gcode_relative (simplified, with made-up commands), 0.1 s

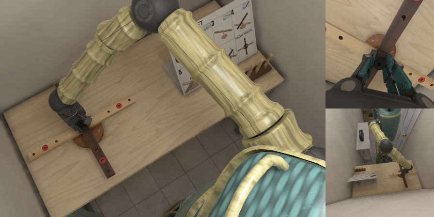R 707 121 942, 0 0 -100, -11 99 0, 28. Base. Camera 164 101 2116, 31 -22 -93, -62 -78 -2

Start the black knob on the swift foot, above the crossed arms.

G91 G1 X-0.3 Y-0.2 Z-2.3 A0.0 B0.0 C0.0 S0.0
